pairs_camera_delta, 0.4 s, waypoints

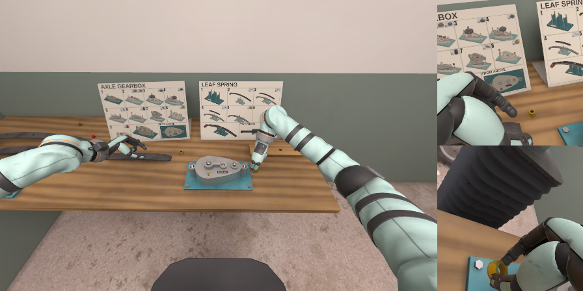R 146 91 590, 0 69 72, -57 59 -56, 5, tips 13 27 104, 14 51 105, 5 38 53. L -266 22 526, 63 44 63, 17 72 -67, 13, tips 13 -21 105, 13 -58 105, 5 -36 62. Base. Head 0 41. Camera 588, 0 -69 -73

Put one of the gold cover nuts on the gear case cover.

R: position x=-40 y=-28 z=+11 rotation rx=+0.1 ry=-4.8 rz=-4.7 grip=-5 thumb thumb_x=+2 thumb_y=+14 thumb_z=-4 index index_x=+2 index_y=-15 index_z=-5 middle middle_x=+0 middle_y=+0 middle_z=+0 | L: position x=+0 y=+0 z=+0 thumb thumb_x=+0 thumb_y=+0 thumb_z=+0 index index_x=+0 index_y=+0 index_z=+0 middle middle_x=+0 middle_y=+0 middle_z=+0 | base forward=+0 left=+0 turn_left=+0.0
